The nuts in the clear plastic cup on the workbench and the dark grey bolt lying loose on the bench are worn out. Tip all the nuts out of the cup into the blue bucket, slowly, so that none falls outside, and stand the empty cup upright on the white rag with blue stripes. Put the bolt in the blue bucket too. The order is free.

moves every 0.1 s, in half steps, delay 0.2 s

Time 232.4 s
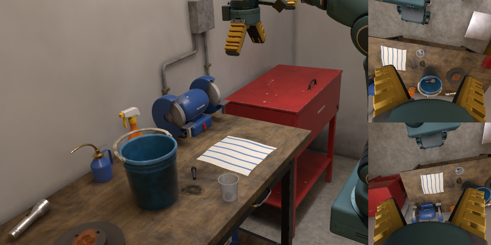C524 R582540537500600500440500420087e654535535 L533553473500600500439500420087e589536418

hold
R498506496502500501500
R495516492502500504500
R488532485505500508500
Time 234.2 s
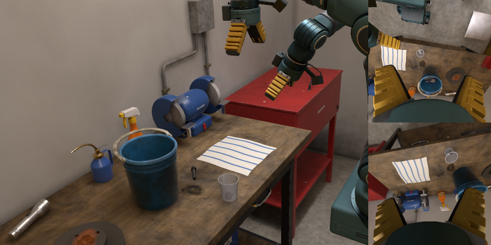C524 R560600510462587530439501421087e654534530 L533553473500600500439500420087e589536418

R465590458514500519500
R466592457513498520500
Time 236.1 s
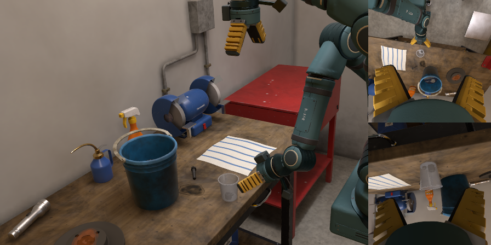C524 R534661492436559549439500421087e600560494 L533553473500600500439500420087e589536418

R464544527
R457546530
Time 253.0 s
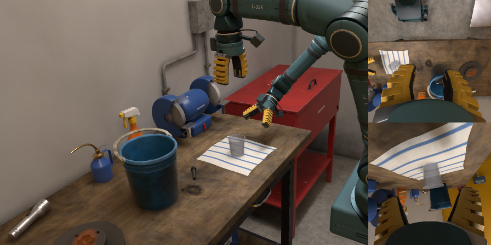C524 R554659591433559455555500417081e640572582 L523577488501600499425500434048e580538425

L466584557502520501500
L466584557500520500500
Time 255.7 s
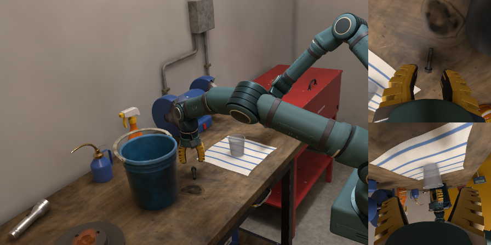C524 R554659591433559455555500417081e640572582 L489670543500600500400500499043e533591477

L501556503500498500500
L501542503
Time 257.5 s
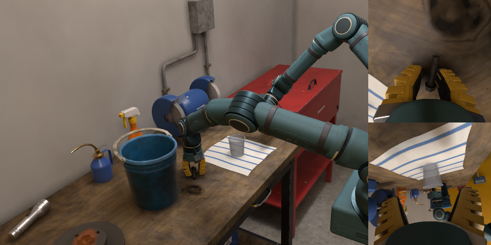C524 R555659591433559455555500417081e640572582 L490684543500600500400500497013e532599480

hold
L497502498500500500497
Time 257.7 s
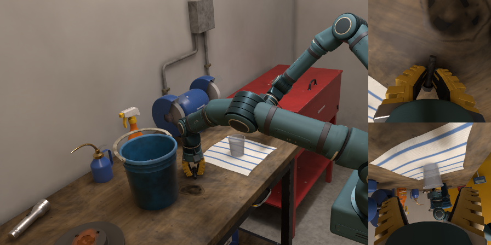C524 R554659591433559455555500417081e640572582 L489684543500600500400500497011e532599480

L497492498500500500497
L498478499500500500497
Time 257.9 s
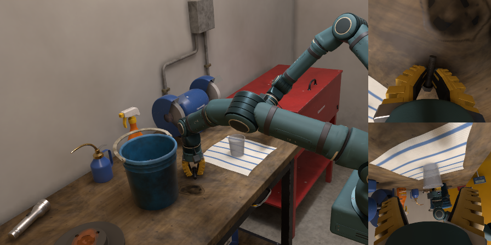C524 R554659591433559455555500417081e640572582 L489684543500600500400500497011e532599480

L500460500
L502458501
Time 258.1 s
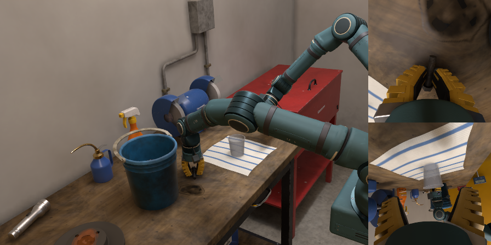C524 R554659591433559455555500417081e640572582 L489683543500600500400500497010e532599480

L500468500
L500482500
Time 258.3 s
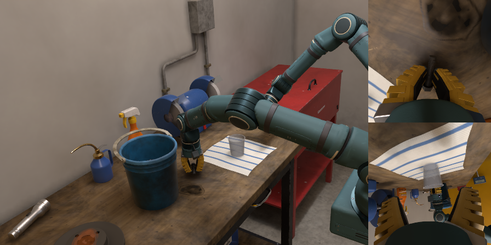C524 R554659591433559455555500417081e640572582 L489678543500600500400500497010e532596479

L500492500
hold
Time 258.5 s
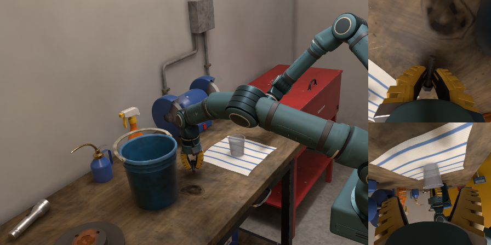C524 R554659591433559455555500417081e640572582 L489675543500600500400500497010e533594479

hold
hold
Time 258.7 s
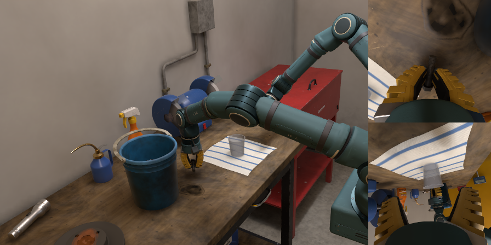C524 R554659591433559455555500417081e640572582 L489675543500600500400500497010e533594479

L502490497
L504476493500502500500
L505454489500506500500
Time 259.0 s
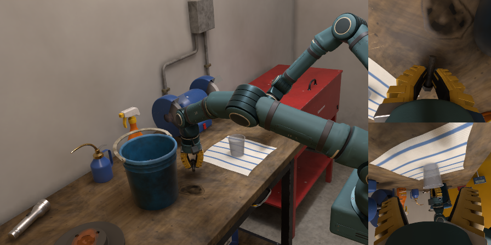C524 R554659591433559455555500417081e640572582 L489675543500600500400500497010e533594479

L508438484500508500500
L510418478500510500500
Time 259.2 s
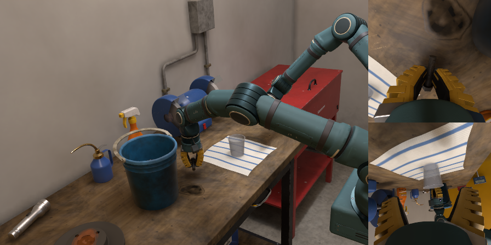C524 R554659591433559455555500417081e640572582 L489672542500600500400500498010e533592478

L511408476500512500500
L510400473500514500500e513446458
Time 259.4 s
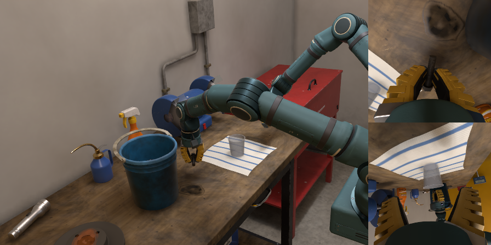C524 R554659591433559455555500417081e640572582 L490666541500600500400500501010e534587475

L511400472498514499500
L505402470498514499500
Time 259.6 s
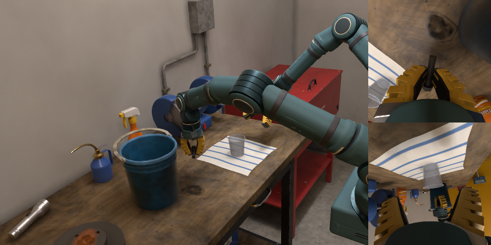C524 R554659591433559455556500417081e640572582 L491656538500600500400500505010e536580471

L497404467500514500500
L477414459500516500500
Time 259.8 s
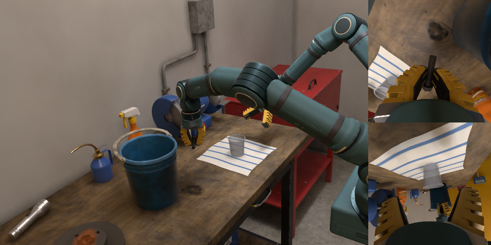C524 R554659591433559455556500417081e640572582 L493644535500600500401500511010e538574466

L455432452498518499500
L428460449498518499500
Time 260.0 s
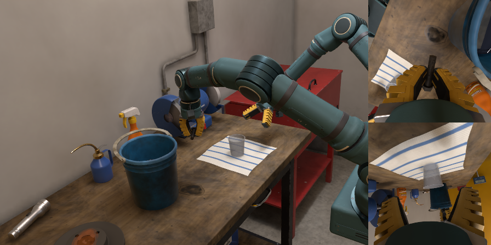C524 R554659591433559455556500417081e640572582 L492634531499600500401499516010e540570463

L413488451500516500500
L410512454500514500500
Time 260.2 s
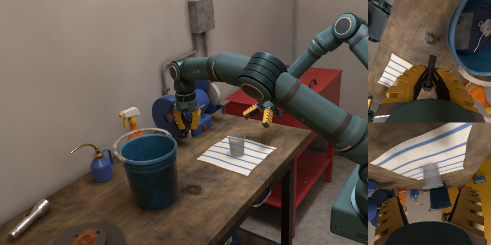C524 R554659591433559455555500417081e640572582 L488626526499600500403499523010e540568460

L413526458500514500500
L426540464500512500500
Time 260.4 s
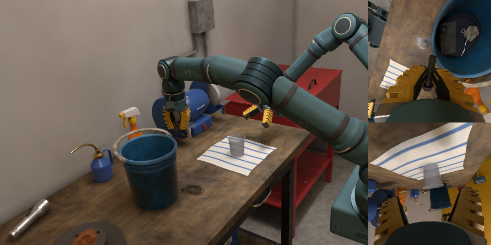C524 R554659591433559455555500417081e640572582 L479624521500600500404500529010e537572459

L438554470500508500500
L456564479499506502500
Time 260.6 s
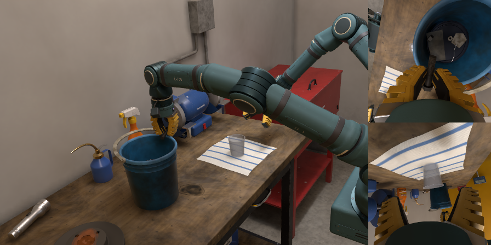C524 R554659591433559455555500417081e640572582 L469627516500600500406500534010e533578461

L472566489499504502500
L485566493
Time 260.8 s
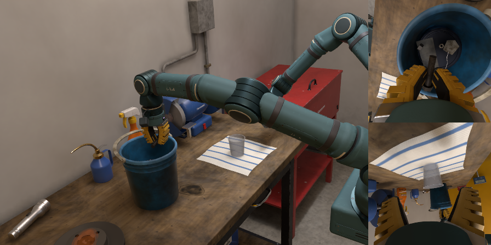C524 R554659591433559455555500417081e640572582 L462632512501600500407500537010e530585462

L495560497
L498542499
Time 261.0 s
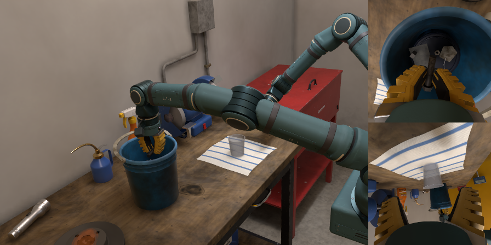C524 R554659591433559455555500417081e640572582 L459640511500600500408500539010e528590463

L500528500
L500516500
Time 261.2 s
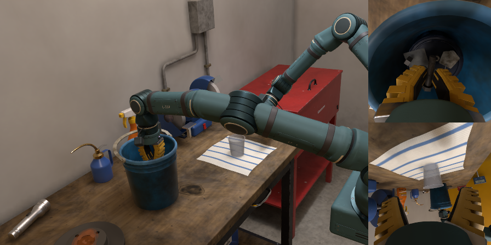C524 R554659591433559455555500417081e640572582 L458647510500600500408500539010e527592462

hold
hold
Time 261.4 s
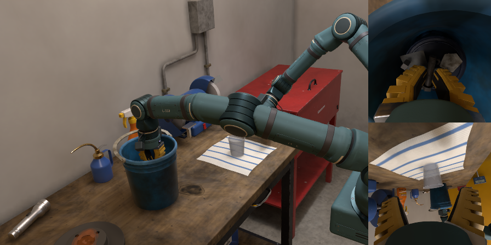C524 R554659591433559455555500417081e640572582 L458650510500600500408500539010e527593462

hold
L500498500500500500523
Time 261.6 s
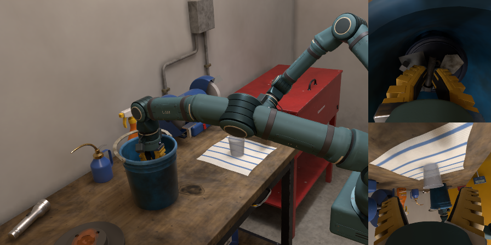C524 R554659591433559455555500417081e640572582 L458651510500600500408500539010e527593462

hold
hold
hold
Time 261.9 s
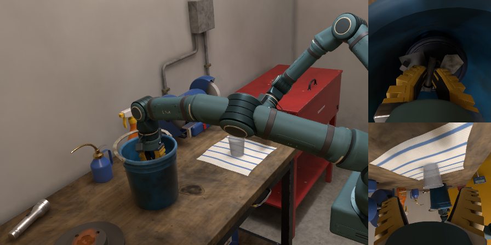C524 R554659591433559455555500417081e640572582 L458651510500600500408500539011e527593462

hold
hold
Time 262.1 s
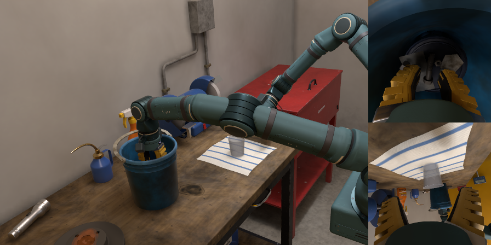C524 R554659591433559455555500417081e640572582 L458651510500600500408500539033e527593462

L502494501
L503482499
L506464499
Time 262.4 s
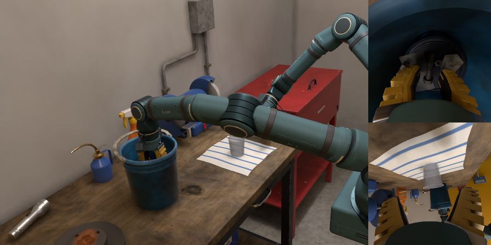C524 R554659591433559455555500417081e640572582 L458651510500600500408500539033e527593462

L508442495
L513422494
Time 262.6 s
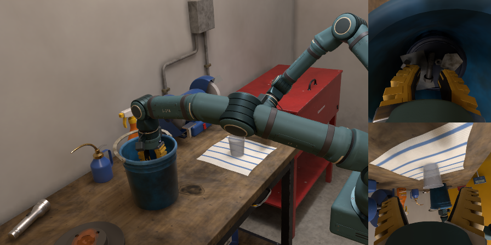C524 R554659591433559455555500417081e640572582 L458649510500600500408500539033e527592462

L521406490
L534402484500500500540
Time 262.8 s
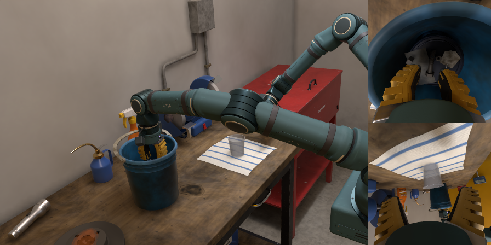C524 R554659591433559455555500417081e640572582 L459643510500600500408500539033e528589461

L548408476500500500540e528428454
Re507502504 L552422474500500500540
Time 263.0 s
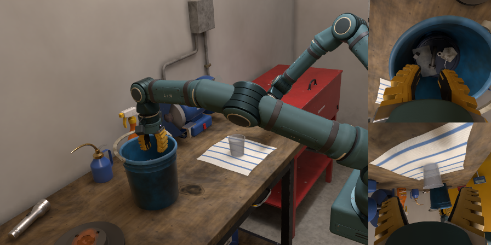C524 R554659591433559455556500417081e640572582 L461632509500600500408500539033e530583460

R500500500 L550434475498500499540
L541450481499500497540
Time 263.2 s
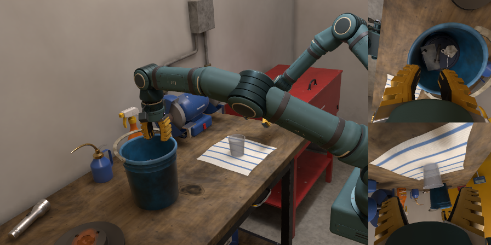C524 R554659591433559455556500417081e640572582 L466622506499600500408499539033e534575455

L526466488501500498533
L513482491
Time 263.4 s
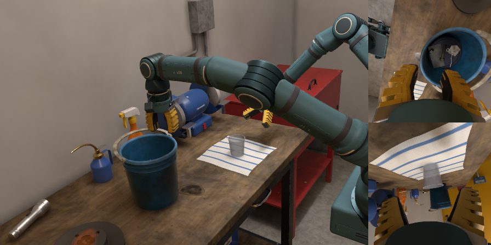C524 R554659591433559455555500417081e641572583 L472615503499600500408499539053e537568450

L505494496
hold
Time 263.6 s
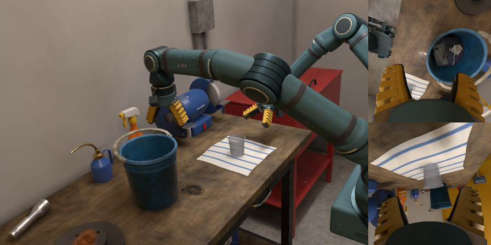C524 R554659591433559455555500417081e641572583 L475610502500600500408499539074e540565447

hold
hold
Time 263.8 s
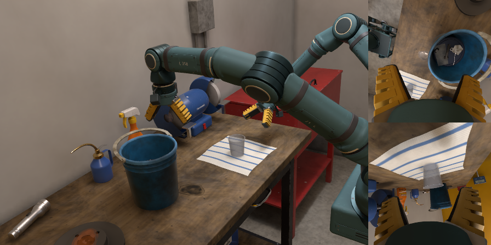C524 R554659591433559455555500417081e641572583 L476610502500600500408500539087e540564447

hold
hold
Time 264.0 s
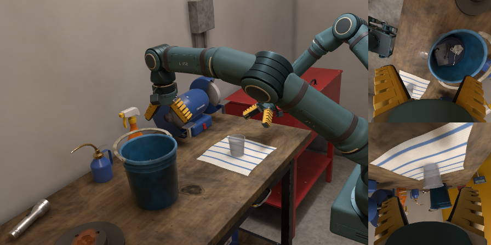C524 R554659591433559455555500417081e641572583 L476610502500600500408500539087e540564447

hold
hold
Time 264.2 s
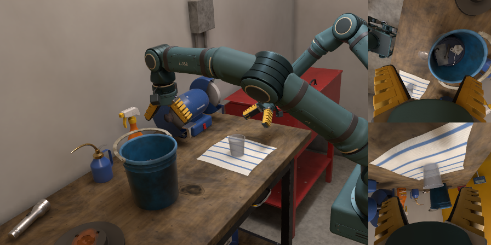C524 R554659591433559455555500417081e641572583 L476610502500600500408500539087e540564447

hold
hold
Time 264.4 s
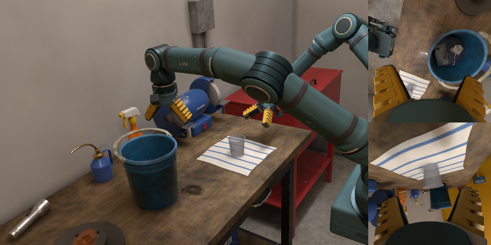C524 R554659591433559455555500417081e641572583 L476610502500600500408500539087e540564447

hold
hold
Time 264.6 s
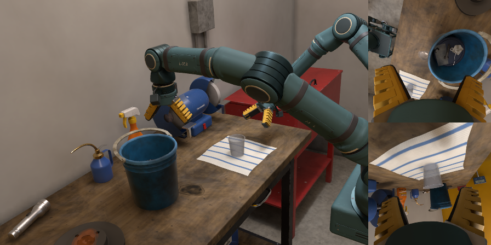C524 R554659591433559455555500417081e641572583 L476610502500600500408500539087e540564447

done
